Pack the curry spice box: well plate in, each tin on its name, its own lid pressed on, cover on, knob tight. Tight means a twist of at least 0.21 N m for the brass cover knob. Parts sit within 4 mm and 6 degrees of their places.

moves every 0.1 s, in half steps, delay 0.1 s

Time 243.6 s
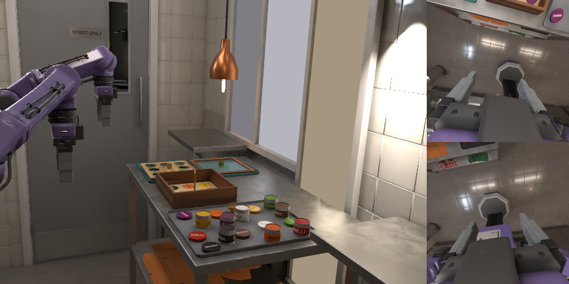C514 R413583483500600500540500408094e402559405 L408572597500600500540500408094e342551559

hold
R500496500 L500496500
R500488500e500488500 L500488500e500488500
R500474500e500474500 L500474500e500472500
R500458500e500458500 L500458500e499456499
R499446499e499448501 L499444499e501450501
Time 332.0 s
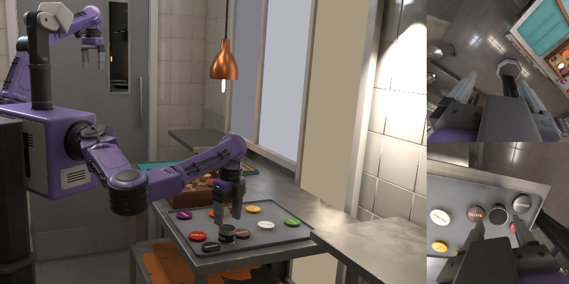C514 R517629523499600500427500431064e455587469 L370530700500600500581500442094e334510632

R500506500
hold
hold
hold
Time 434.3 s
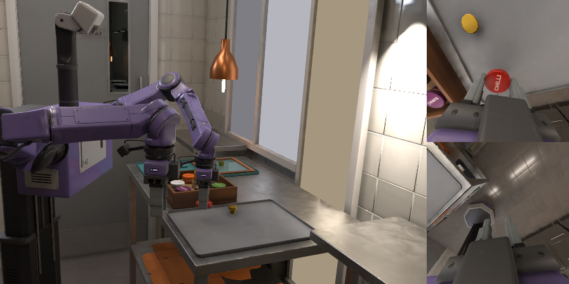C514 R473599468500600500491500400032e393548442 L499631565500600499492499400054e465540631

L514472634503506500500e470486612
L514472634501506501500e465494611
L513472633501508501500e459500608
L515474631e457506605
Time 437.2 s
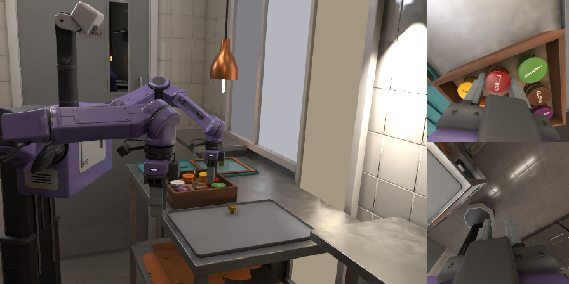C514 R472599468500600500491500400032e393548442 L506633632500600500481500402054e446548682

L499530501
hold
L501522501
hold
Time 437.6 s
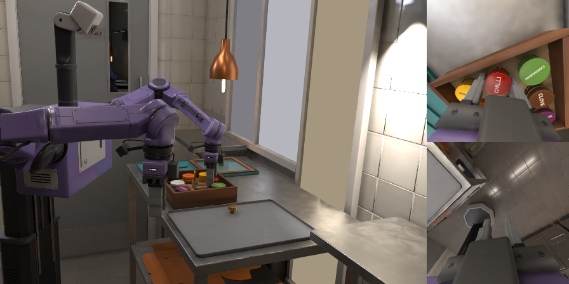C514 R472599468500600500491500400032e393548442 L506636632501600500481500402055e446550682

hold
L501506501
L500502503500500500510
L500502503500500500507
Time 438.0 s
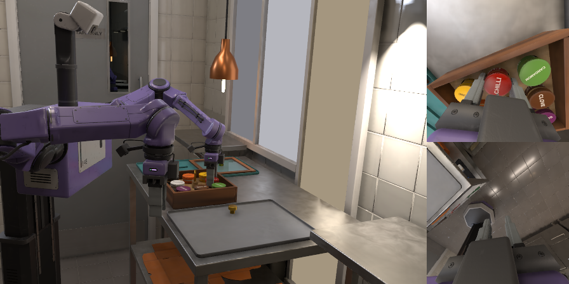C514 R472599468500600500491500400032e393548442 L506636632501600500481500402054e446550682

hold
L500498500
L499494499
L499474499
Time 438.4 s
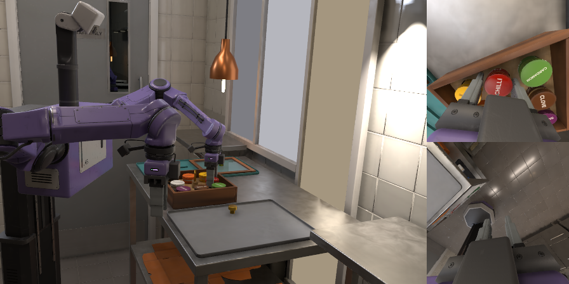C514 R473599468500600500491500400032e393548442 L506636632501600500481500402061e446550683

L500456500
L500456500
L500474500
L500490500
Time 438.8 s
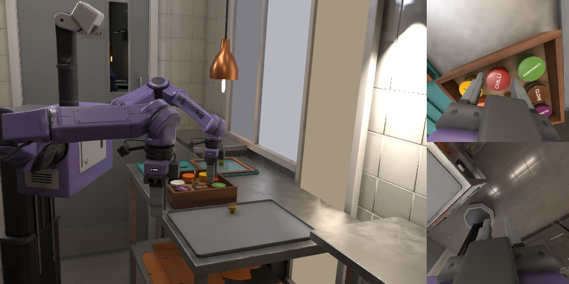C514 R473599468500600500491500400032e393548442 L506631632501600500481500402061e444548683

hold
hold
hold
L500500500500500500471
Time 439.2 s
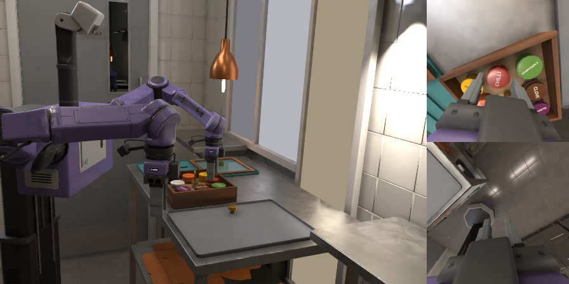C514 R473599468500600500491500400032e393548442 L506629632501600500481500402061e444547683

hold
hold
hold
L500504500
L499510501
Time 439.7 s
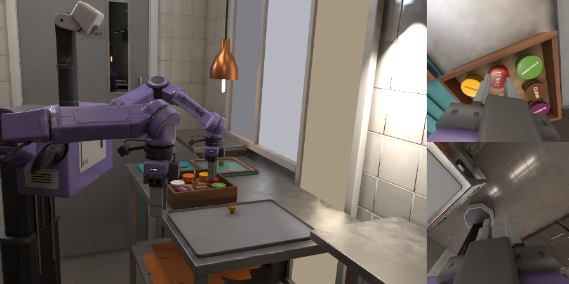C514 R473599468500600500491500400032e393548442 L506629632501600500481500402032e444548683

L499520501
L499530501
L499528499
L500530500
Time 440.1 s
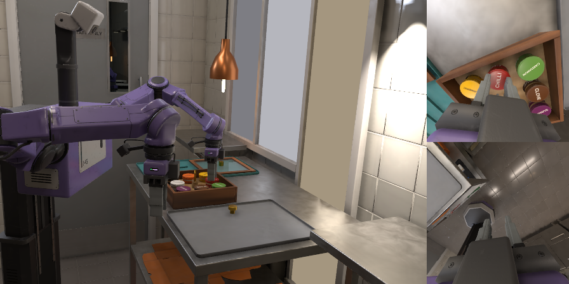C514 R472599468500600500491500400032e393548442 L506631632501600500481500402032e445548683

hold
hold
hold
hold
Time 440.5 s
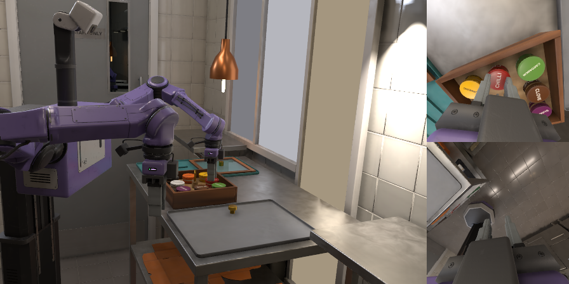C514 R472599468500600500491500400032e393548442 L506631632501600501481501402032e445548682

L501502513e492512512
L504482531
L510470566499492501500
L514466594500486500500
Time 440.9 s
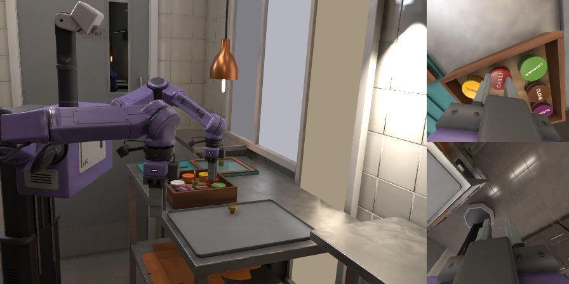C514 R473599468500600500491500400032e393548442 L506630634500600500481500402032e444549684

L513474617500478500500
L515484628500474500516e456534541
L520492634501472501500e461538537
L523498637501472501500
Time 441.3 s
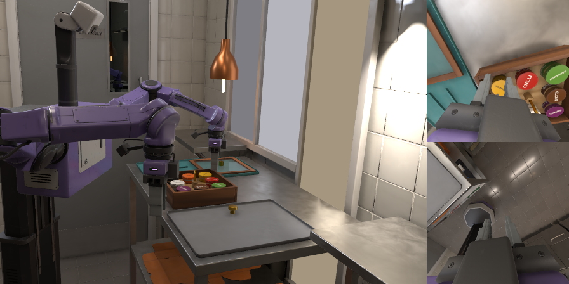C514 R472599468500600500491500400032e393548442 L509625657500600500496500400048e434554692

L521500639501472501500
L518500639500470500500
L517500637501470501500
L518500639501472501500
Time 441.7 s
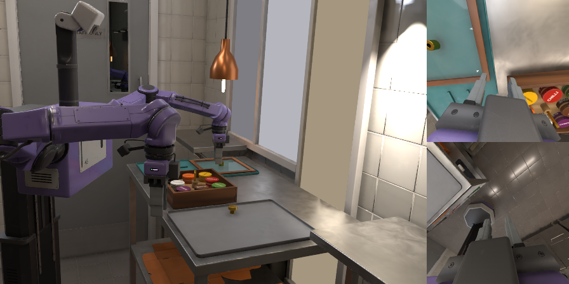C514 R473599468500600500491500400032e393548442 L512625678500600499511499401048e431558695

L520502640501472501500e510508496
L520504637501472501500e519508491
L519504633503472500500
L518504620501474499500
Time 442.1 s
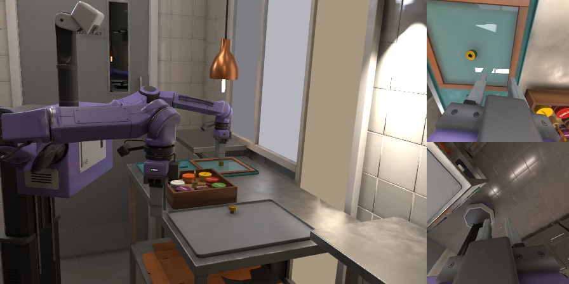C514 R473599468500600500491500400032e393548442 L515626702499600499527499404048e432559695

L514508594501482499500
L510514563
L506514534
L505512514
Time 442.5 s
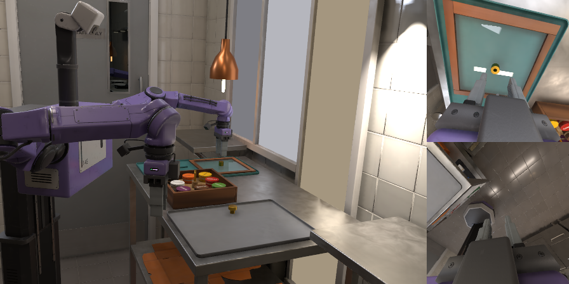C514 R473599468500600500491500400032e393548442 L517628717499600499536499407048e438560692

L501508504
L500506500
hold
hold
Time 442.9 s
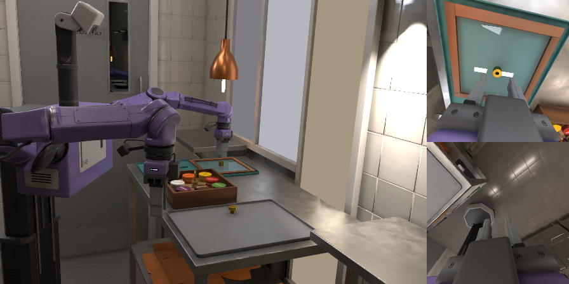C514 R472599468500600500491500400032e393548442 L517629718499600499536500407048e440561691

hold
L501516501
L500532503501498499500
L500550503
L500556503
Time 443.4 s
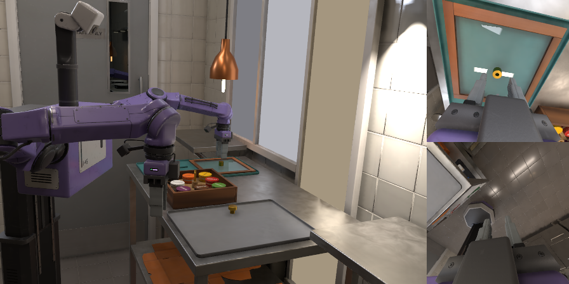C514 R472599468500600500491500400032e393548442 L517633718499600500537500407048e440562691

L499548501
L500534500
L500518500
hold
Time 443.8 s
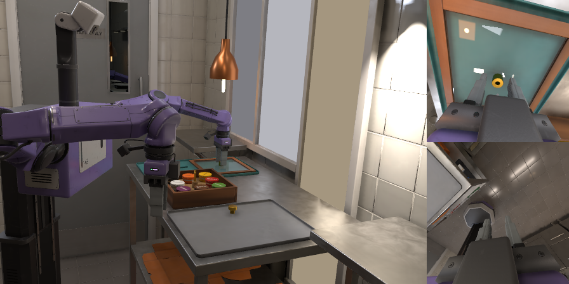C514 R473599468500600500491500400032e393548442 L517640719499600500537500407048e441564691

hold
L500500500501500499466
hold
hold
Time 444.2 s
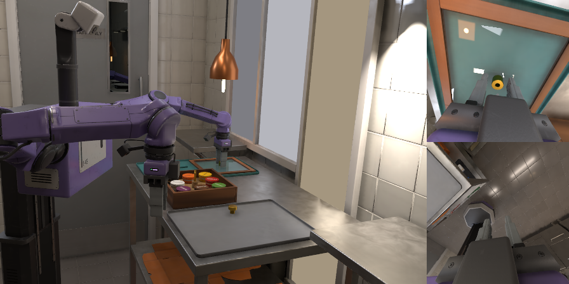C514 R473599468500600500491500400032e393548442 L517641719500600500537500407028e442564690

L500500500500500500500
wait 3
L499482499
L498462494
L493432477
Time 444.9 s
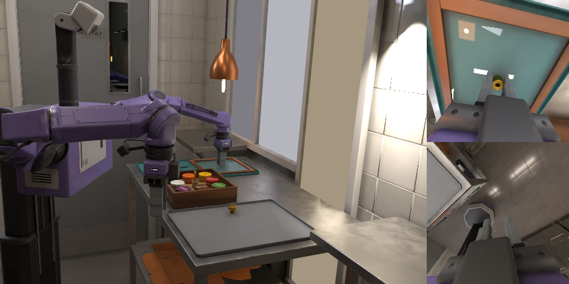C514 R473599468500600500491500400032e393548442 L517641719500600501537501407024e441564691

L487412455e458478521
L479404431
L472410410
L466426392
